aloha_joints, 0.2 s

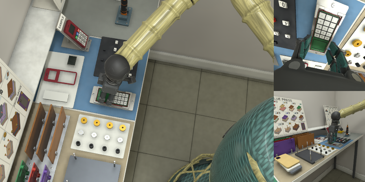R joints 99 17 70 110 84 66 -121, 634 139 845, 14 9 -99, -57 82 0, 59. Torso joints 610. Base. Camera 158 548 2245, 26 -32 -91, -70 -71 5
[1.732, 0.290, 1.228, 1.913, 1.470, 1.155, -2.107, 0.52, 0.610, 0.000, 0.000, 0.000]

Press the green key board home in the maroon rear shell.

[1.729, 0.286, 1.227, 1.905, 1.466, 1.151, -2.109, 0.52, 0.610, 0.000, 0.000, 0.000]
